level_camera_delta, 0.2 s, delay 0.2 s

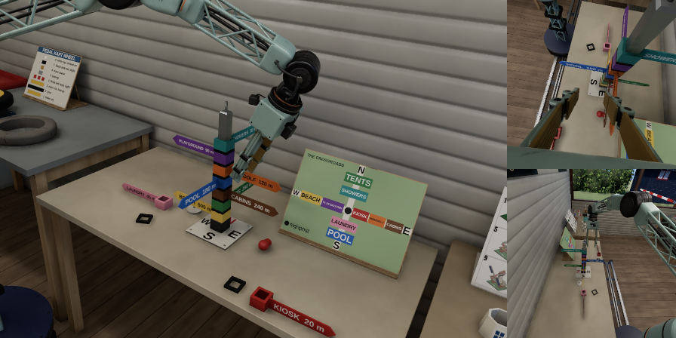R 17 528 1074, -35 91 21, 51 0 86, 66. Camera 839, 4 44 90, 100 -8 0

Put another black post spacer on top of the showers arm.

R508578432498497497500
